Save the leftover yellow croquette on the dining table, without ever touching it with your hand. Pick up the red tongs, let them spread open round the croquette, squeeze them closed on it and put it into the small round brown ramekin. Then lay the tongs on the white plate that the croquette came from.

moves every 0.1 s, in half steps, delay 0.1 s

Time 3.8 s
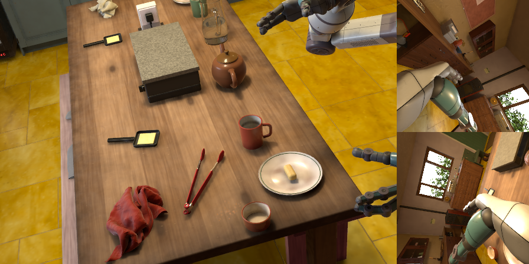C538 R537673592454488412415535539119t521486652i530630654m506630655e586757703 L561709460402499518518487598119t521513652i530370654m506370654e666812465

hold
R493506496506498499500t500503501i500497501m500496500
R484516492511498498500t500507501i500493501m500493500
R469530485520496494500t500510501i500490501m500490500
R456544479529494492500t500510500i500490500m500490500
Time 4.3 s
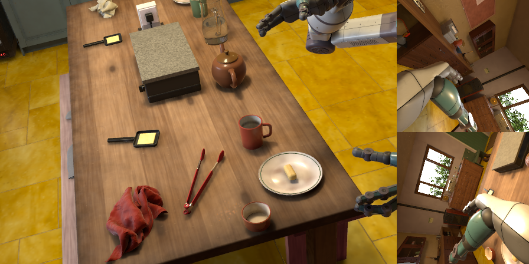C538 R535676591455493411415534540112t521492653i530623655m506625654e585756703 L561709460402499518518487598119t521513652i530370654m506370654e666812465

R446552473537492490500t500510500i500491500m500490500
R442558472540492490500t500510500i500491500m500490500
R440556471540492490500t500511500i500490500m500489500
R441558470540492490500t500511500i500490500m500489500
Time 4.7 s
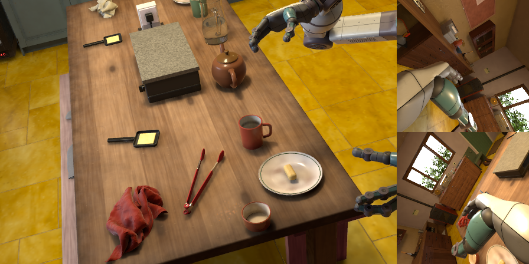C538 R524687586460518410415530543086t522505653i530611655m506611654e583751703 L561709460402499518518487598119t521513652i530370654m506370654e665812465

R441556470540492490500t500501500i500501500m500499500
R442558468540492490500t500509500i500495500m500497500
R442556468540492490500t500501500i500499500
R440558467540492490500t500503500i500497500m500495500
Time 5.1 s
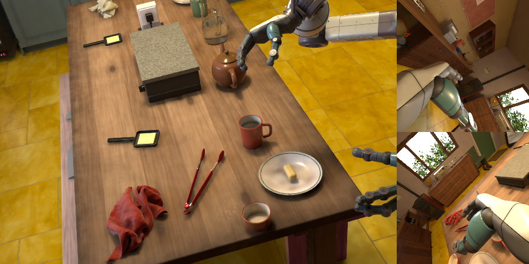C538 R513700580468545417414524546070t521514653i530604655m506605655e577746698 L561709460402499518518487598119t521513652i530370654m506370654e665812465

R440558467540492490500t500501500m500499500
R440558467540492490500t501514499i500491499m500496499
R440556467540492490500t500501500i500499500m500498500
R442558465540492490500t500501500i500499500m500498500
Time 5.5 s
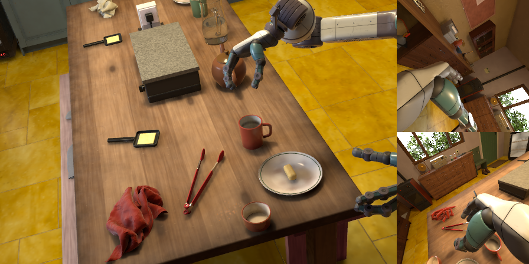C538 R501713574477568431413517546057t522522653i530598655m506600654e569740688 L561709460402499518518487598119t521513652i530370654m506370654e665812465

R442558465540492490500t499494500i500502500m500501500
R442560465540492490500
R440560464539492491500
R440560464539494491500
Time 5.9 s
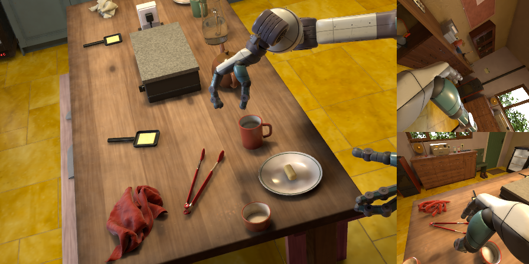C538 R489726567488586451411512544064t521517653i530600655m506601654e562734676 L561709460402499518518487598119t521513652i530370654m506370654e665812465

R441560463539492491500
R441560463539492491500
R441564463539492491500
R441564463539492491500
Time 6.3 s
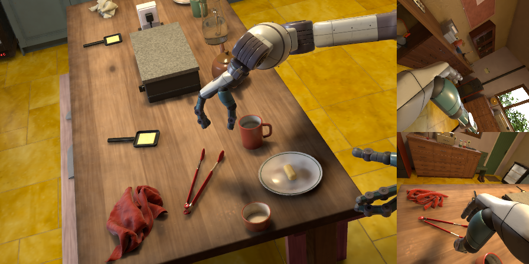C538 R478738561497597475409507541064t521516653i530600655m506601654e556729660 L561709460402499518518487598119t521513652i530370654m506370654e665812465

R441568463540492492500e481460407
R444572462540492492500e486462403
R444574465538492493500
R449578465536492492500
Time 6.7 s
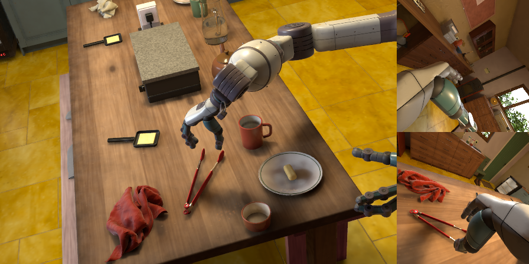C538 R467753555505600503407503537064t521516653i530600655m506601654e552721641 L561709460402499518518487598119t521513652i530370654m506370654e665812465

R456572472532492494500
R469556478523494498500
R482534487513496501500e503498457
Re501494484
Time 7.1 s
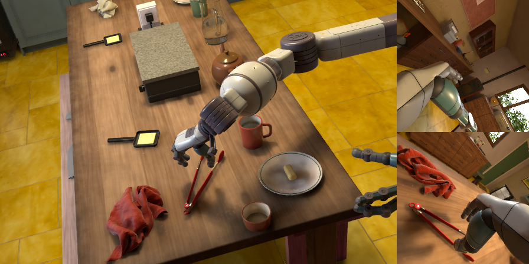C538 R459765551509597523406501533064t521516653i530600655m506601654e552720621 L561710460402499518518487598119t521513652i530370654m506370654e665812465

R498502499
hold
hold
hold
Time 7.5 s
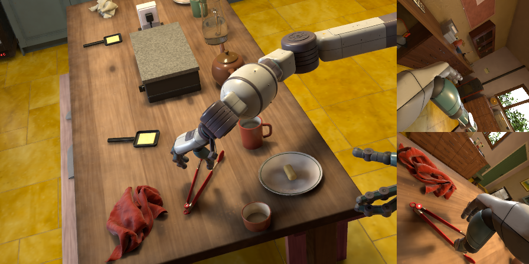C538 R458766551508597525405500533064t521516653i530600655m506601654e552719619 L561709460402499518518487598119t521513652i530370654m506370654e666812465

R501504498t500501500
R503516499
R503530499t500506500i500497500m500499500
R504542500t500501500i500499500
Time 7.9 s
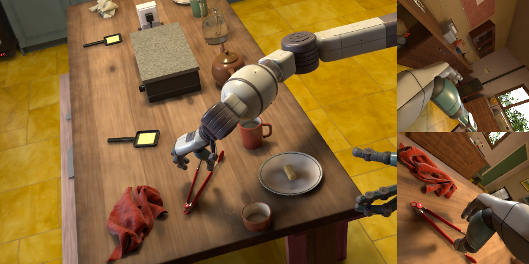C538 R459768550508597524405500533063t521517653i530600655m506601654e552720619 L561709460402499518518487598119t521513652i530370654m506370654e665812465

R504544498t500502500i500498500
R503542499t500499500m500498500
R503538499t500499500
R502534501
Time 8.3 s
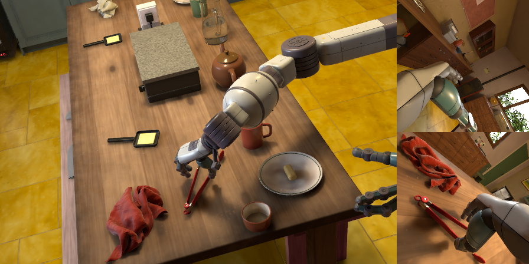C538 R459777550508597524405500533059t521519653i530598655m506599654e552724620 L561709460402499518518487598119t521513652i530370654m506370654e665812465

R500528500
R500518500
hold
hold
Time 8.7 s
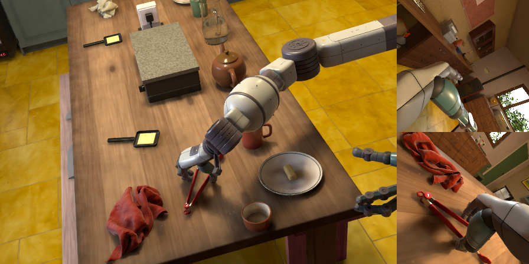C538 R459781550508597524405499533060t521518653i529598655m506598654e552727620 L561709460402499518518487598119t521513652i530370654m506370654e665812465

hold
R500502500
R500500500t500501500i501498500m500499500
Rt500505500i500495500m500495500
Rt500508500i500492500m500492500
Rt500510500i500489500m500490500
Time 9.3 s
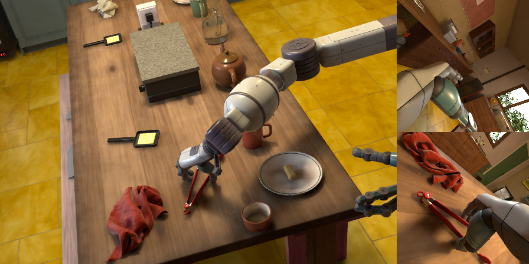C538 R459781550508597524405499533057t521520653i530596655m506597654e552727620 L561709460402499518518487598119t521513652i530370654m506370654e665812465

R500500500t500501500i500498500m500498500
R500500500t500501500m500501500
Rt500502499i500502499
Rt501506499i500498499m500498499
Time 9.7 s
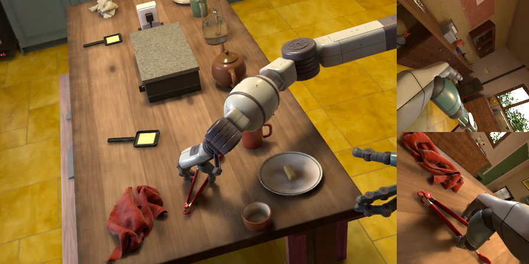C538 R459781550508597524405500533047t521524653i530590655m506592654e552727620 L561709460402499518518487598119t521513652i530370654m506370654e665812465

Ri500496500
Rt500504500i500497500m500497500
hold
Ri500498500m500497500
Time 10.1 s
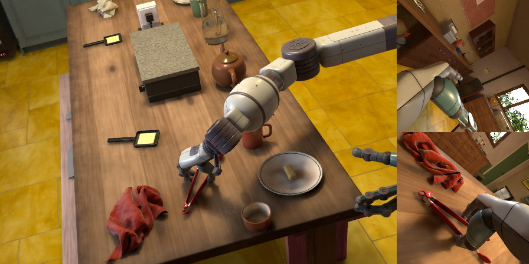C538 R459781550508597524405500533043t522527653i530589654m506591654e552727620 L561709460402499518518487598119t521513652i530370654m506370654e665812465

Rt500504500i500497500
hold
R500490500t500505499i500497499m500497499
R500472500498498499500t500505499i500496500
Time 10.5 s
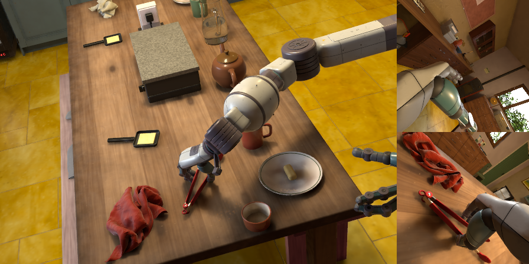C538 R459781550508597524405500533041t522527653i530588654m506590654e552726620 L561709460402499518518487598119t521513652i530370654m506370654e665812465

R506450499496496500500m500497500
R513434499493496500500i500497500
R529428495486494500500t499505499i500497499m500497500e496482547
R548430492477492502500i500497499e497494572
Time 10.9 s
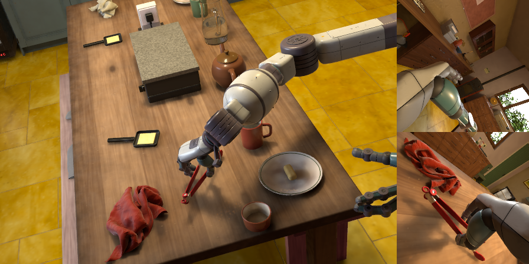C538 R460773550508597522405500531038t522529653i530586655m506588654e552723623 L561709460402499518518487598119t521513652i530370654m506370654e665812465

R569440489470488502500
R586452488467486500500
R595460485464484501500t501504500i500497500
R596462483464484501500
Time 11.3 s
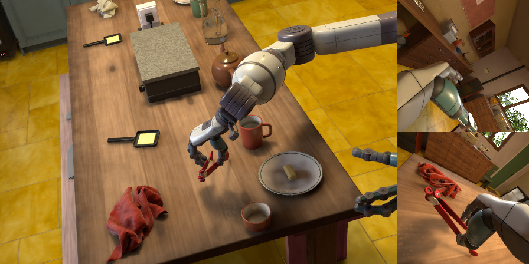C538 R473760547504600504403503523035t521530653i530586654m506586654e552723639 L561709460402499518518487598119t521513652i530370654m506370654e666812465

R594464482462484500500t501503500i500497500m500499500
R596468483462484500500t500503500i500498500m500498500
R595468485462484500500t500498501i500502501m500499501
R594468482462482500500t500497501e524544563
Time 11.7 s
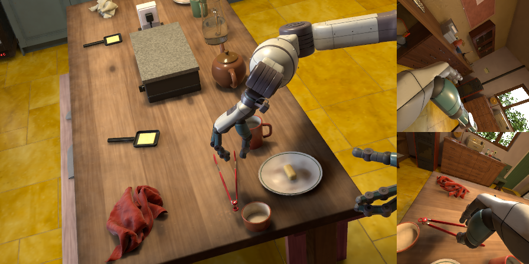C538 R492753543503598480401505511028t522535653i530582654m506584654e555729657 L561709460402499518518487598119t521513652i530370654m506370654e666812465

R565478487475488498500i500502500
hold
hold
Rm500500499
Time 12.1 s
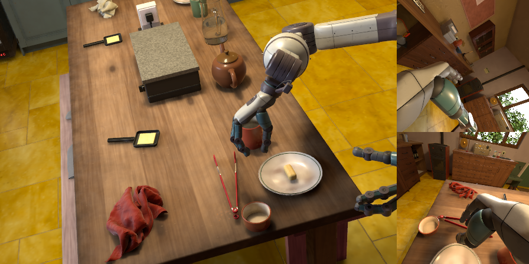C538 R505748540504593464400505502031t521532653i530584655m506584655e558734665 L561709460402499518518488598119t521513652i530370654m506370654e666812465

R500500500498500499500
hold
hold
hold
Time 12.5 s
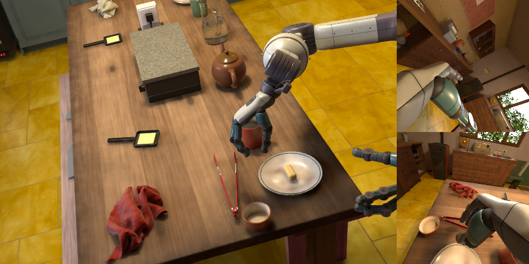C538 R505748540505593463400506502032t521532653i530584655m506584654e558734665 L561709460402499518518487598119t521513652i530370654m506370654e666812465

R493502500506498502500t500496500i500503500m500504500
R486504500512498503500t500493500i500507500m500507500
R475506498521496504500t500490500i500510500m500510500
R468510499527494505500t500489500i500511500m500510500
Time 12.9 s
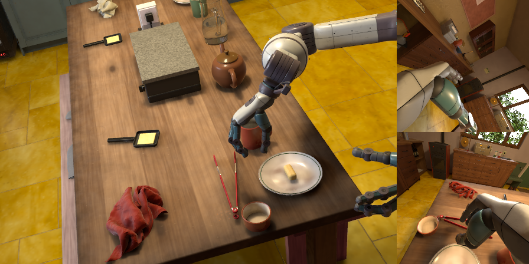C538 R503748540504594467400505501039t521529654i530587655m506588654e558733664 L561709460402499518518487598119t521513652i530370654m506370654e666812465

R462512500532494506500t500490500i500509500m500509500
R458518502535494508500
R452528501535494508500
R450540501534494510500
